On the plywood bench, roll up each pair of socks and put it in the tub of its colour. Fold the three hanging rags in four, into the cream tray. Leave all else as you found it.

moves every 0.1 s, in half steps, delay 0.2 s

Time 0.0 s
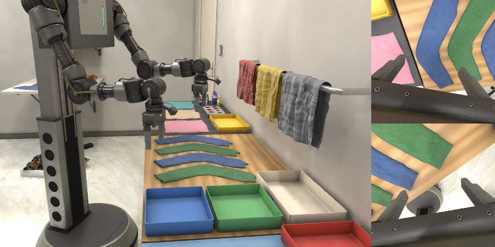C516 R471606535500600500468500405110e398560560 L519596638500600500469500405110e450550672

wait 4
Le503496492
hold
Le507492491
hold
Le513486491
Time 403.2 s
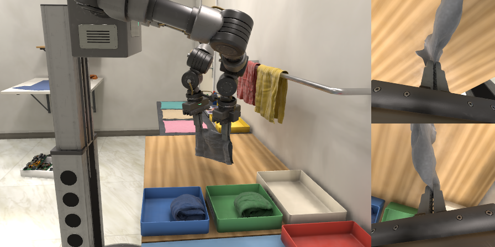C516 R540599533505599516573485566004e531502468 L516599559516599504427515434003e529503605

R529478491509514491500 L542476502509514491500e510454475
R531478489509516489500 L544478500509516489500e506466478
R531480491509516489500 L546480500509516489500e505472486
R533482491507516489500 L550480503509516487500e505476490
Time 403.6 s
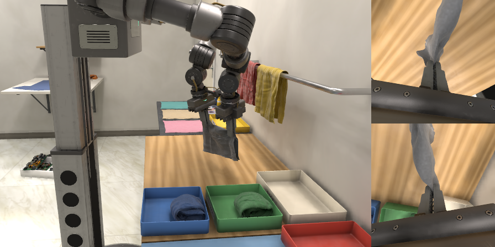C516 R544595532511597520577478560004e531501463 L523595560522597507423522440003e531497601

R535482491507518487500 L554482503507518487500e503478492
R537484490507518487500 L556484503508518485500
R537486490510520485500 L558488502508520485500
R537490488510520485500 L556488501510520485500
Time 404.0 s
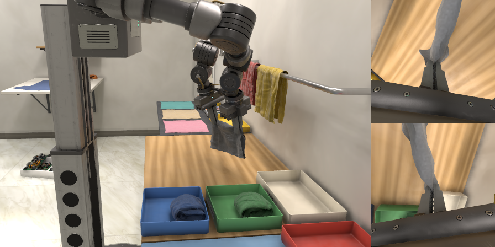C516 R552591530523594524582468548004e530500457 L534591560532594509418533452003e531491599

R531494491507516487500 L550492499507516487500
R525496492505512490500 L538494500505512490500e500502504
R512498497503508494500 Le501504510
L508498503
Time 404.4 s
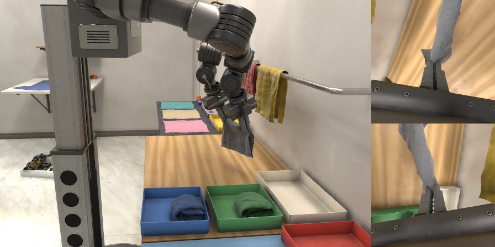C516 R558590528533591525583459537004e529501453 L544590560541591510417542463003e532489598

hold
hold
R500498498
hold
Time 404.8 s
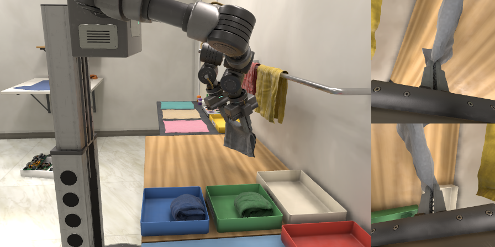C516 R559590528535590525584458535004e529501453 L545590560542590510417542464003e532490599

hold
R502500500
R502498500
hold
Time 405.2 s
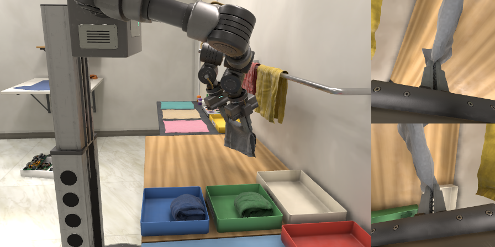C516 R559590528535590525584458536004e529501453 L545589560542590510417542464003e532490599

hold
hold
hold
hold
hold
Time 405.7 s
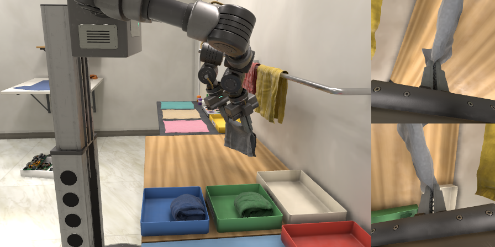C516 R559589528535590525584458536004e529501453 L545589560542590510417542464003e532490599

hold
hold
B500500496
B500500483
B500500464
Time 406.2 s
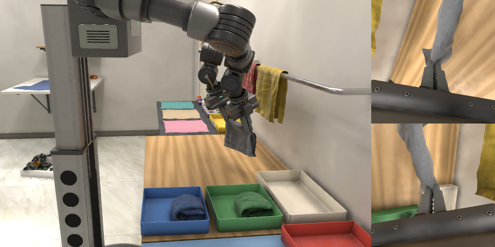C516 R559589528535590525584458536004e528501453 L545589560542590510417542464003e532490599

R498500496 L498500496 B500500448
R499500492 B500500437
B500500434
L498500498500502498500 B500500436
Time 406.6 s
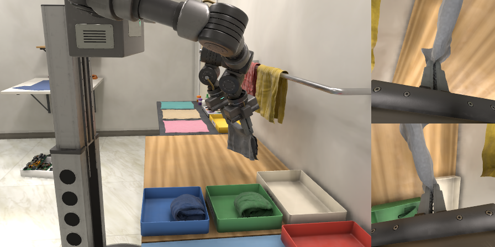C516 R557589513537590521587458526004e516501439 L546590547542590505413542473003e538490584

B500500446
L500500504 B500500461
B500500481
R502500504
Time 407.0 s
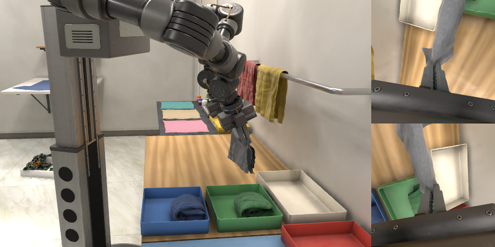C516 R549589489540590515590458511004e498501425 L545590524543590497410543489003e543490564

L503500506
R502500504
L500498502
hold
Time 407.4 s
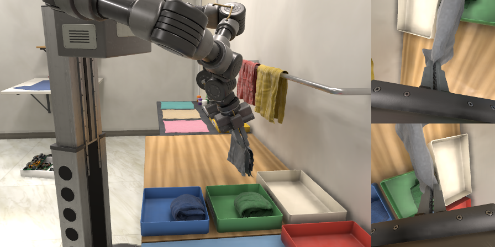C516 R549589487541590514590458509004e497501425 L545590522543590496410543491003e544490564

hold
hold
hold
hold
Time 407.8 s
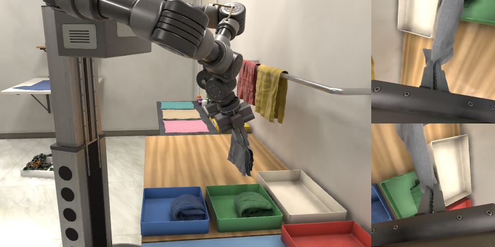C516 R549589487541590514590458509004e497501425 L545589522543590496410543491003e544490564

hold
hold
R500498500e500502498 L500498500e500500500
R500498500e502504498 L500498500e502502500
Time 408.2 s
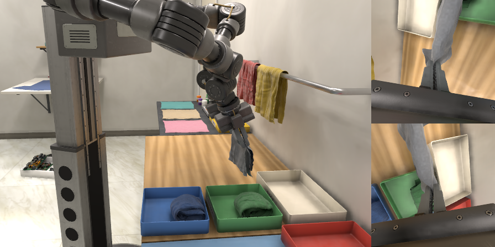C516 R549589487541590514590458509004e497501425 L545590523543590496410543491003e544490564

Re502506496 Le502504500
Re504508496 Le502504500
Re504508496 Le504506500
Re504510496 Le504506500
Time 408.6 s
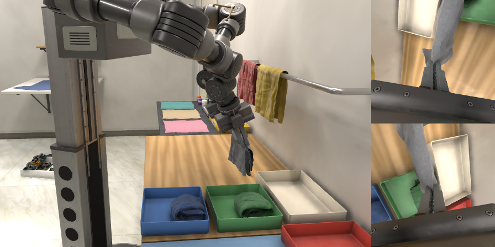C516 R549589487541590514590458509004e498502425 L545589522543590496410543491003e544490564

Re504510496 Le504506500
R500498500e504512496 L500498500e502506500
R500498500e504512496 Le502508502
Re504512496 Le502508502
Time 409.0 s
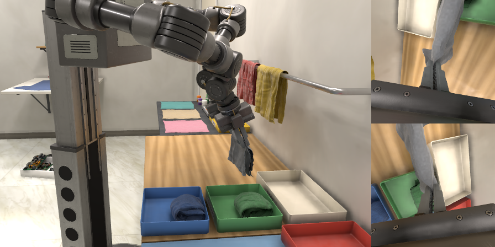C516 R549589487541590514590458509004e499505424 L545589522543590496410543491003e545492564

Re504512496 Le502508502
Re504514496 Le502508502
Re504514496 Le500508504
Re502514498 Le497508506
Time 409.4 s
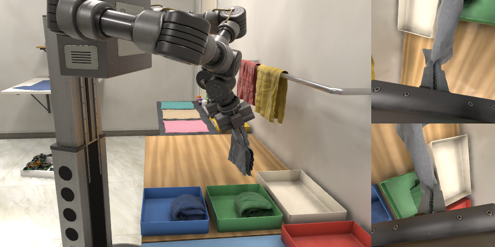C516 R549589487541590514590458509004e499507423 L545589522543590496410543491003e545493565

Re502512498 Le499510506
R500500500e502510498 L500500500e498508502
Re502508500 Le498506502
hold
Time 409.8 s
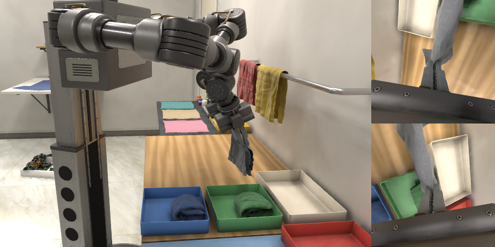C516 R549589487541590514590458509004e500509423 L545589522543590496410543491003e545495565

Re500504500 Le500504502
hold
hold
hold
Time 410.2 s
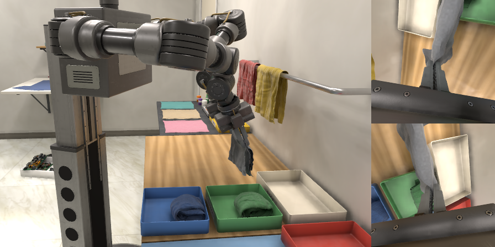C516 R549589487541590513590458509004e500510423 L545589522543590496410543491003e545496566

hold
hold
hold
hold
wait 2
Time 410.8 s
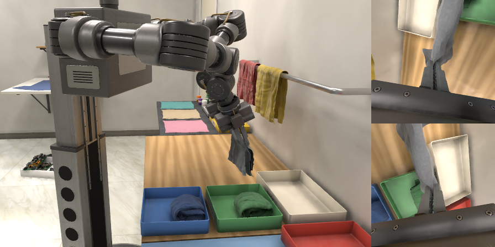C516 R549589487541590513590458509004e500510423 L545589522543590496410543491003e545496566

hold
R509500495500500498500 L508500497500500498500e498494498
R521500490501500494500 L519500490500500496500e493484489
R536502483501500490500 L534500483501498494500e490478483
R546502478501498488500 L544500478501498490500e486478475
R550502477501498488500 L550500477501498488500e485478472
R552500477501498488500 L550502477501500488500e488488477
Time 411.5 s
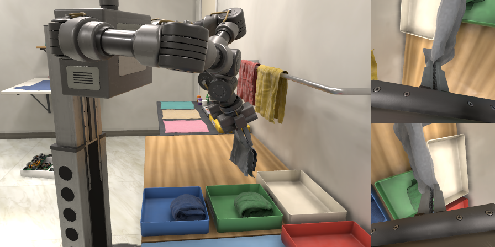C516 R553590485544589514589455509004e499512421 L549589520546589497411545490003e543492563

R552500479501500488500 L550502479501500488500e492496483
R552502479501500488500 L550502479501500488500
R552504481501500488500 L552504481501500488500
R552504483501498488500 L552502481499500488500e502522496
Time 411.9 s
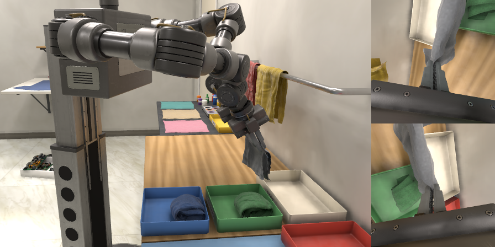C516 R562590481550586515585449510004e498513420 L558590516552586498415551490003e542491560

R554502483501500488500 L552502483501500488500
R554504485501500488500 L554504485501498488500
R553504487501500488500 L554504485501500488500
R554504485501500488500 L553504487501500488500
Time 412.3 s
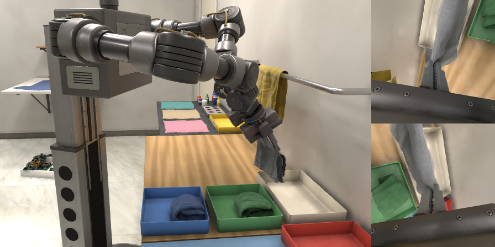C516 R574591477556581516581442510004e497517420 L569590512559581499419558490003e541495557

R554504485501500488500 L553506487501500488500
R556506485501500486500 L556508485501500488500
R557510487501500486500e507516515 L558510485501500486500e500542496
R557514487501500486500 L557512487501502486500e506548503
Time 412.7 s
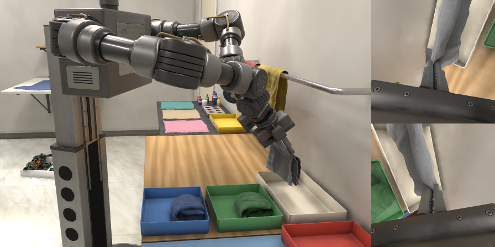C516 R584591475562577517576436510004e498520421 L579592509564576500424564490003e541499555

R555514491501500488500 L555514491501500486500e506552505
R553516493501500488500 L555516493501500488500e506548505
R549518497503500490500 L549520497501500490500
R544524498501500492500 L544524500501502492500
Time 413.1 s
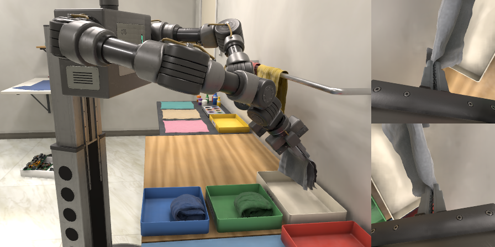C516 R595594472568571517571430509004e500524426 L590594507571571500430570491003e541508555

R538530502501500494500 L538528502e499538506
R534538503501502494500 L534536503500500496500e499544506
R526536504 L527536507e498540504
R518530504 L518530504e496530500
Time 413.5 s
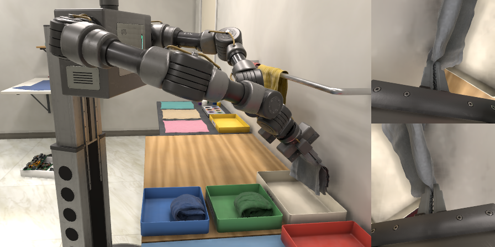C516 R603599472571568518567427509004e503530433 L599599507574568501432573492003e541516556

R508516501 L508518501
R502506500
hold
L498498500500500498500
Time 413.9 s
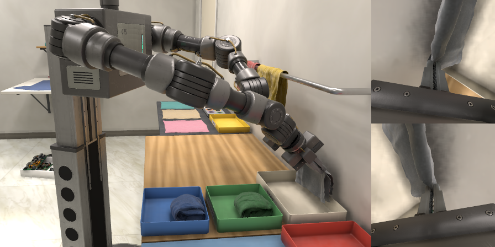C516 R607604473572567518566426508004e503533437 L602604507574567501433574492003e541520556

hold
L500500500
hold
hold
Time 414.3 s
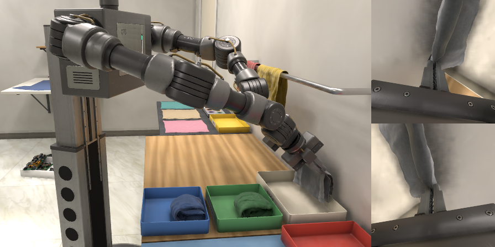C516 R607604473572567518566426508004e504533437 L602604507575566501434575492003e540520556

hold
hold
R500502500
hold
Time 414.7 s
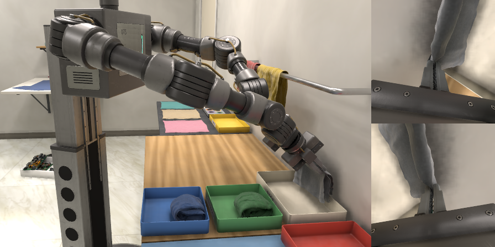C516 R607604473572567518566426508004e504533437 L602604507575566501434575492003e540520556

hold
hold
hold
hold
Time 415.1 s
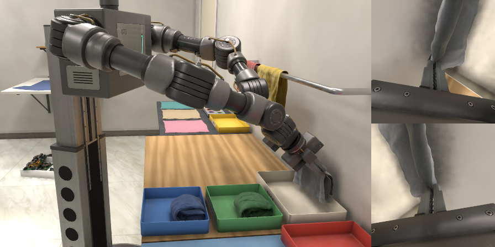C516 R607605473572567518566426508004e504533437 L602604507575566501434575492003e540520556

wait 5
R502502502501498494500 L502504502498500496500
R504506502501498488500 L506508503499500490500e498520502
R506512501502500482500 L508516503502500482500e494536501
R508516501502500478500 L510518501504500478500e488542495
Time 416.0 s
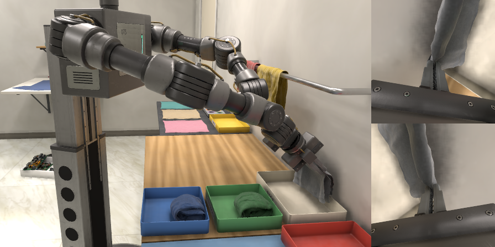C516 R607605473574564518564424508004e503534436 L603605508576565500436576492003e540521556

R508522501502500478500 L506522501504500478500e487542493
R504522500502500480500 L504522500502500480500e487540493
R502522500502500484500 L500522500502500484500e488538497
R498522500501500486500 L500522502501500488500e488534497
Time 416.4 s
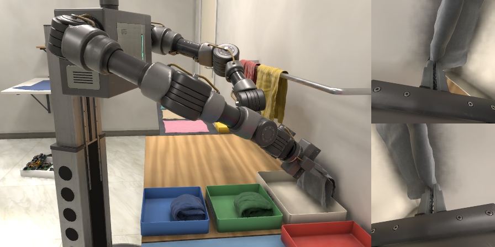C516 R608609473582554519554416507004e500541436 L604609508584554502446584493003e538529555

R494522499501500490500 L494522499501500490500e490530499
R488526501501500492500 L490524499501500492500e490530501
R486522499 L486524499e492528503
R484522498 L484520498e494522503
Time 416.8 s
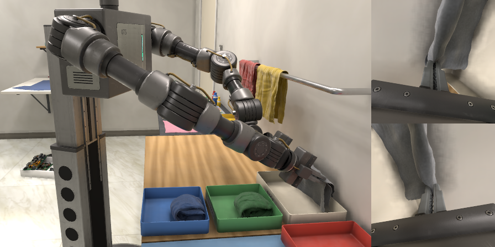C516 R607613473586548520547412506004e498547437 L603613508588548502452588494003e536536555

R482516496500500502500 L480518498500500502500
R478514498500500504500 L478512498500500504500
R474510497499500508500 L476510498499500508500
R472510495499500510500 L474510497499500510500
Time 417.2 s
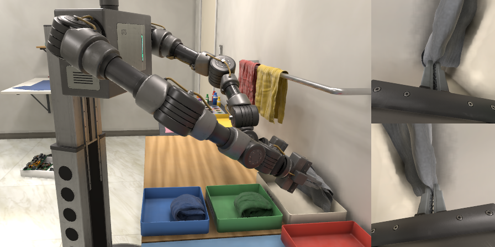C516 R605616473586548519547412507004e497549437 L600617507588548502452588494003e535539555

R474508496499500512500 L474510497499500512500
R476510498499500514500 L474512497499500514500
R478512498498500516500 L476514498498500516500
R480514498498500518500 L478514498496500518500
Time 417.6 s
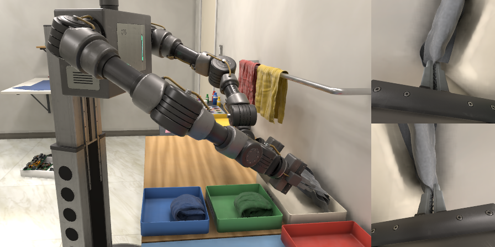C516 R599619472582554519554416507004e495547432 L595619507584555502445584493003e536539557

R482512498498500516500 L482512498496500516500
R486510497499500514500 L488508499499500512500
L492506499499500508500
hold
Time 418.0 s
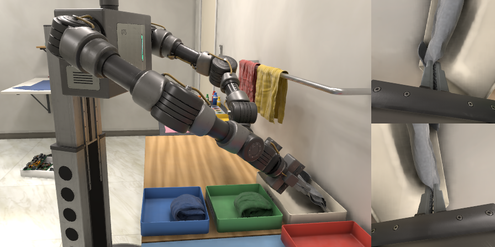C516 R596621472576563519562422508004e496545431 L591621506578563501437577492003e537539558

hold
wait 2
R496502500498500504500 L496502500500500502500
R492506499497500506500 L492504497501502506500
R488510501499500510500 L486508497501502510500
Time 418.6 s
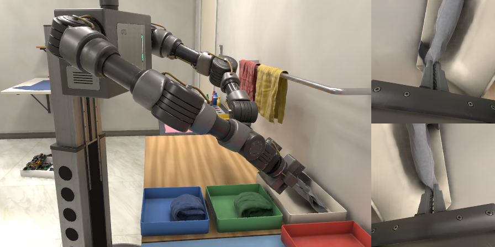C516 R595621471575564518564423508004e496544431 L591622506577564501436576491003e537539558

R484512500499500514500 L484512498499500514500
R482514498498500518500 L482514498496500516500
R482514498496500518500 L482516498496500516500
R482516498496500518500 L482516496498500518500
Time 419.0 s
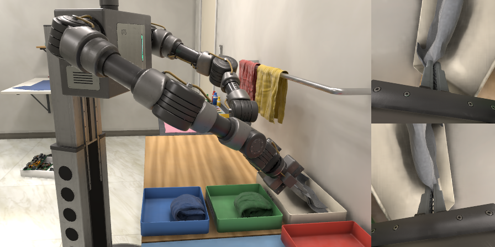C516 R593623471570569518569428509004e497543431 L588623506572570500431572492003e537539559

R482516498496500518500 L482516498498500518500
R482516496498500518500 L482516498498500518500
R484516498498500518500 L484516498496500518500
R484516498498500520500 L486516499496500520500
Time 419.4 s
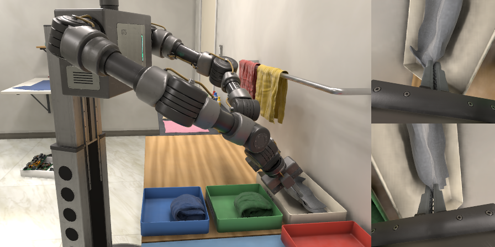C516 R589626471561577516577437511004e499542433 L585626505564577499423563491003e537539560

R484518498496500520500 L486516499498500520500
R486520497496502522500 L486518499498500520500
R488520499498502520500 L488520497498500520500
R490516499498500516500 L492516499496500516500
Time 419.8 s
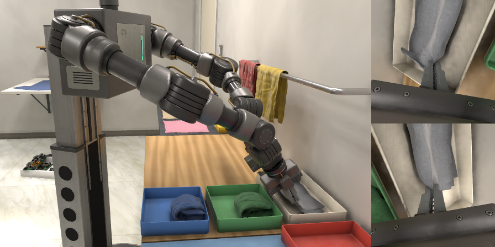C516 R587630470551584515584447511004e501541438 L582630505553585498416553490003e537540560

R492512501499500512500 L494512499499500512500
L496508502499500506500
hold
hold
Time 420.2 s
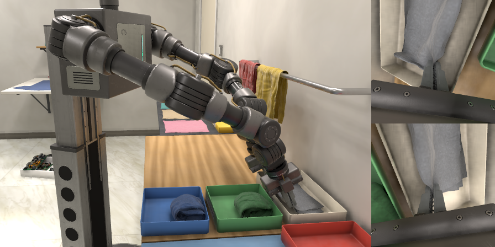C516 R585633470543589514589456511004e503541443 L581633505545589497411544489003e537541560

hold
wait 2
R502500500500500500510 L502498500500500500510
R504500500500500500516 L502496500500500500517
R506498501 L506496501
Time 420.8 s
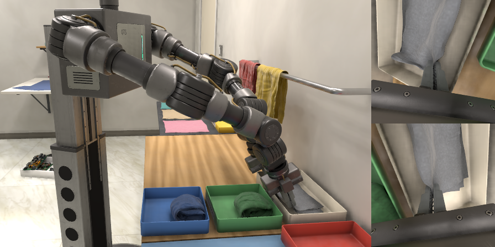C516 R585633470543589514589456511004e503541443 L581633505545589497411544489003e537541560

R506496501500500500506 L506496501500500500519
R506496501 L506496501
R504496500 L504496500
R500492500 L500492500e502490496
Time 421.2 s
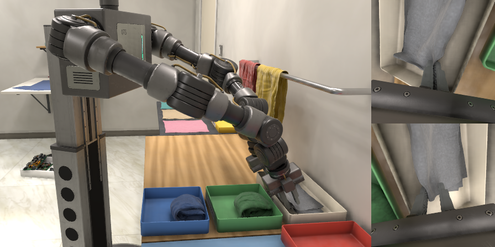C516 R586632470543589514589456511022e504541445 L582632505545589497411544489014e537541560

R494486501 L494486499
R488478499 L488478499
R484472498 L484472498
R484468496e497472466 L484468498
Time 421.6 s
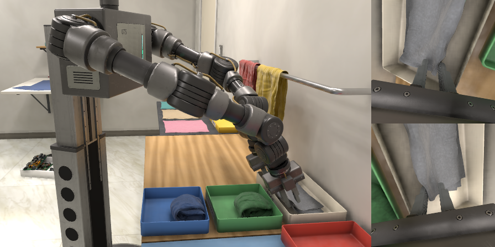C516 R585630471543589514589456511022e504539442 L581630505545589497411544489022e538538560

R484468498 L482468498
R482468498 L484468498
R482468498 L484468498
R482468498 L482470498
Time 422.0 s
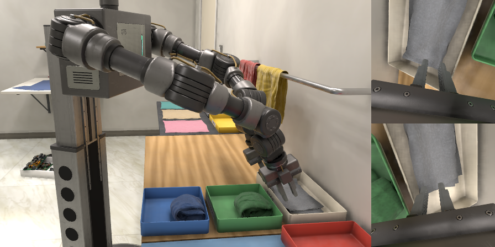C516 R583625470543589514589456511022e503535437 L578625504545589497411544489022e539536562

R480470496 L480470498
R478472498 L478472496
R476472498 L476472496
R476472498 L474472496
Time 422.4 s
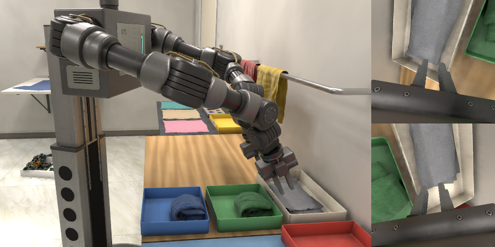C516 R579619470543589514589456511022e501531431 L575619504545589497411544489022e541533563

R474474496 L474474497
R478480498 L478480498
R484486498 L484486498
R492492501 L492492499
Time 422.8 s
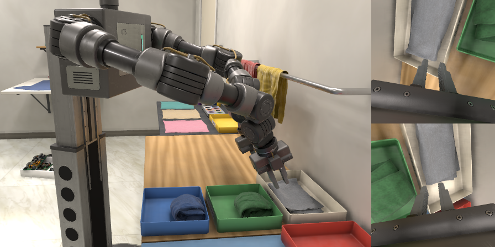C516 R574614469543589514589456511022e499528426 L570614503545589496411544489022e541531563

L496496500
hold
R500500500
hold
R498496500 L500496500e500490496
